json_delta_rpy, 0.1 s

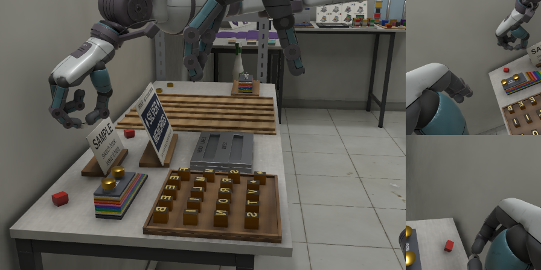R 902 318 134, 2 1 -100, 69 73 2, 1, tips 24 42 133, 27 72 136, 9 55 85. L 580 469 291, 0 0 -100, -98 -20 0, 119, tips 22 14 152, 30 -130 154, 6 -130 154. Base. Camera 545 1114 415, 14 -93 -34, -99 -15 0

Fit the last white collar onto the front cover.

{"right": {"position": {"x": -5.4, "y": -15.0, "z": 13.8}, "rotation": {"roll": 0.0, "pitch": 0.1, "yaw": -0.5}, "grip": 0.00}}
